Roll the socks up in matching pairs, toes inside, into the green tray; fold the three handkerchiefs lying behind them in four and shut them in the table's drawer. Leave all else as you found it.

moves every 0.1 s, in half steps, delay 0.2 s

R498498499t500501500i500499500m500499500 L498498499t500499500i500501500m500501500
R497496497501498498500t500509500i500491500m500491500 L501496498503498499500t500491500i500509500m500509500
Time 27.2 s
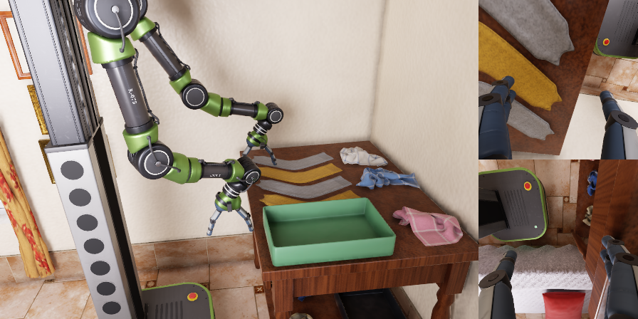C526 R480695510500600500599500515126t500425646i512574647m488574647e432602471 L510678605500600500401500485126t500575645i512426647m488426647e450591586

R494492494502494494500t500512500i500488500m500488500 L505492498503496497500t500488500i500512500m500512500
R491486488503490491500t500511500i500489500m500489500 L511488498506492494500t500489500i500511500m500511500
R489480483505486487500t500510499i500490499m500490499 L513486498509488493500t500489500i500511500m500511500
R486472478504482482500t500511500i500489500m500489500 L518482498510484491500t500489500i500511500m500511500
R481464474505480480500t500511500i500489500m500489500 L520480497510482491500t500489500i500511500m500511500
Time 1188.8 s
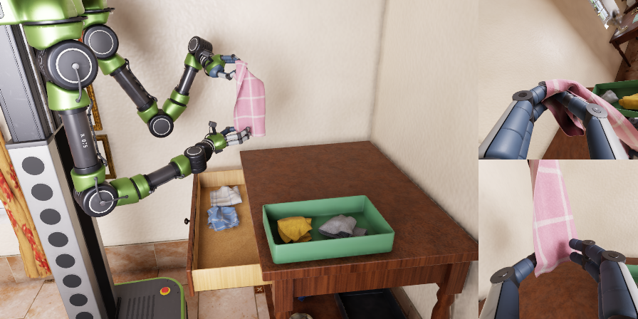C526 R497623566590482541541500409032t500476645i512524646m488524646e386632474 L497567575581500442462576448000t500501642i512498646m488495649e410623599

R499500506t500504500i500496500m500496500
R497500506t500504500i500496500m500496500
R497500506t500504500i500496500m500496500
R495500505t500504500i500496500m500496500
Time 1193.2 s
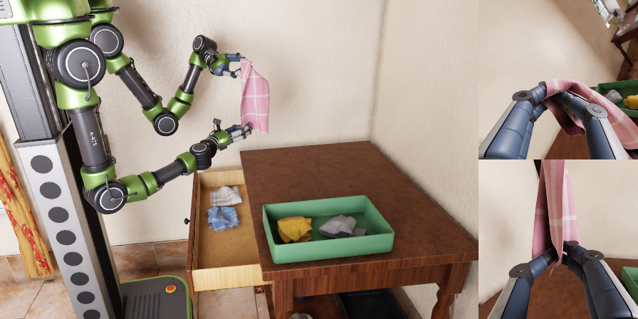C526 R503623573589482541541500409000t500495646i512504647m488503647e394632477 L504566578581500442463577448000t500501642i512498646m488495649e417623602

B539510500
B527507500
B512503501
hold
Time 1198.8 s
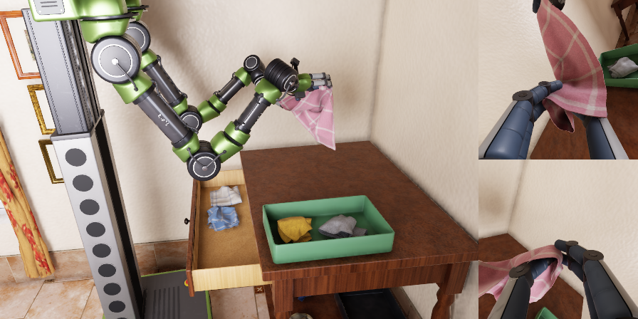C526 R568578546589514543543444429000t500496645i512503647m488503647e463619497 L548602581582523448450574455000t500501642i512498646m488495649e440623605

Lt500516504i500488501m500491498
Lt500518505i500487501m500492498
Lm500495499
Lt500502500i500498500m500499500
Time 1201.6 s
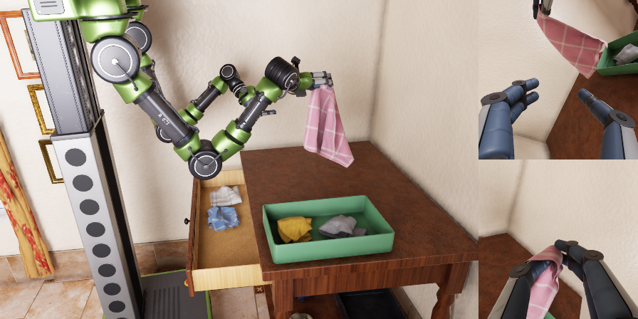C526 R568577546589514543543443429000t500496645i512503647m488503647e465619497 L529606592589512455468585458059t500539646i512462647m488462647e416630602

hold
hold
hold
hold
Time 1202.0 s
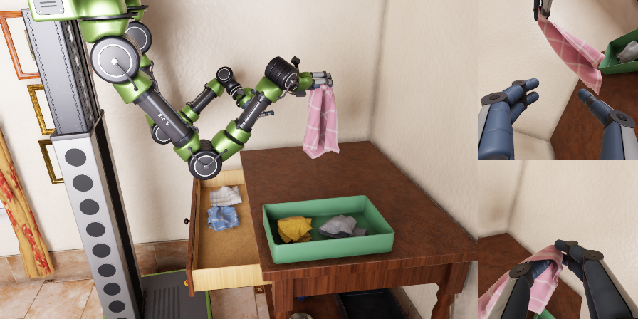C526 R568577546589514543543443429000t500496645i512503647m488503647e465619497 L527606593590509457471586458059t500539646i512462647m488462647e412631601

L496498499
hold
hold
hold
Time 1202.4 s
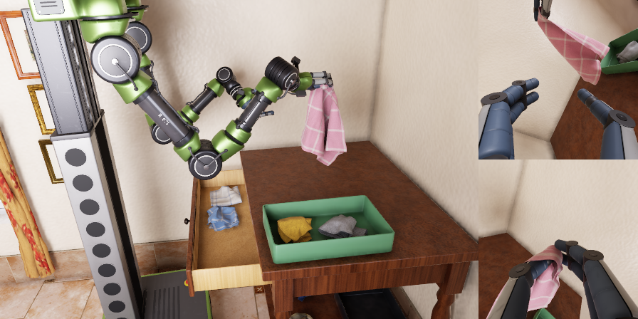C526 R568577546589514543543443429000t500496645i512503647m488503647e465618497 L527606593590509457472586458059t500539646i512462647m488462647e412631601

hold
hold
hold
hold
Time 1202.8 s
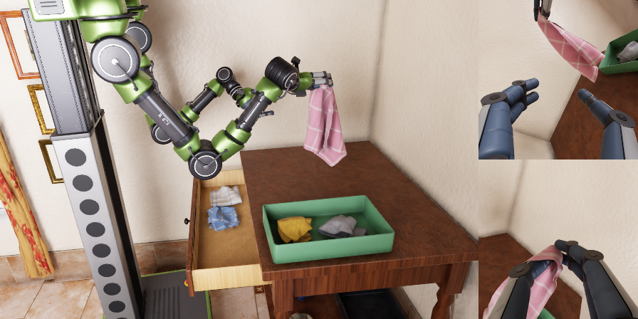C526 R568577546589514543543443429000t500496645i512503647m488503647e464619497 L527606593590509457472586458059t500539646i512462647m488462647e411631601

hold
hold
hold
hold
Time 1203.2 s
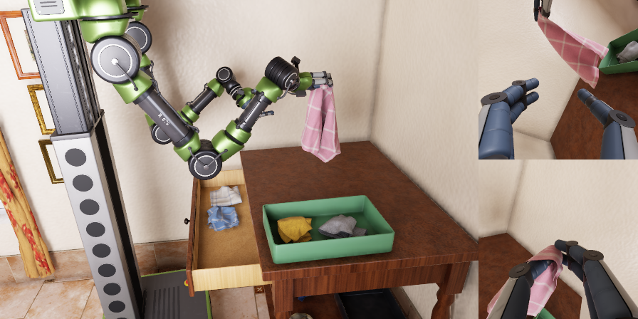C526 R568577546589514543543443429000t500496645i512503647m488503647e464619497 L527606593590509457472586458059t500539646i512462647m488462647e411631601

hold
hold
hold
hold
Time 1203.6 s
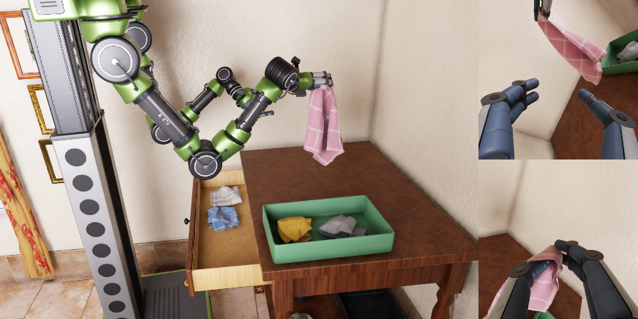C526 R568577546589514543543443429000t500496645i512503647m488503647e465619497 L527606593590509457472586458059t500539646i512462647m488462647e411631601

hold
hold
hold
hold
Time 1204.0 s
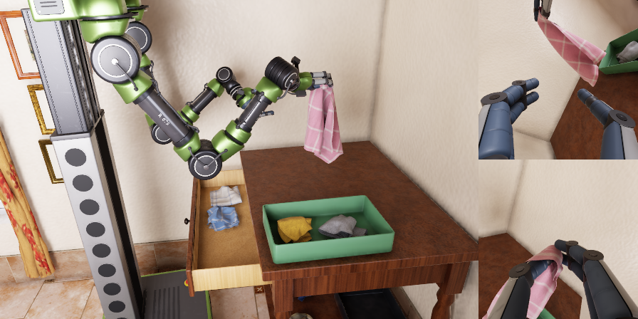C526 R568577546589514543543443429000t500496645i512503647m488503647e464619497 L527606593590509457472586458059t500539646i512462647m488462647e411631601

hold
hold
hold
hold
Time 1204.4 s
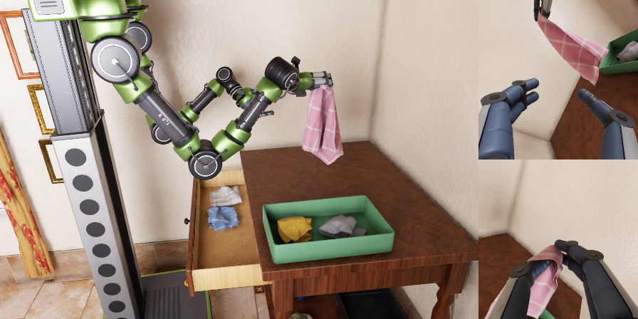C526 R568577546589514543543443429000t500496645i512503647m488503647e464619497 L527606593590509457472586458059t500539646i512462647m488462647e411631601

hold
hold
hold
hold
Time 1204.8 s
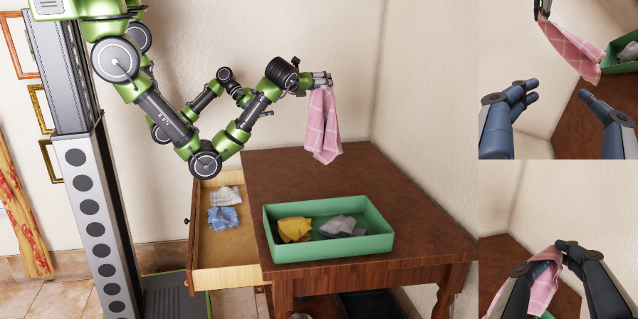C526 R568577546589514543543443429000t500496645i512503647m488503647e464619497 L527606593590509457472586458059t500539646i512462647m488462647e411631601

hold
hold
hold
hold
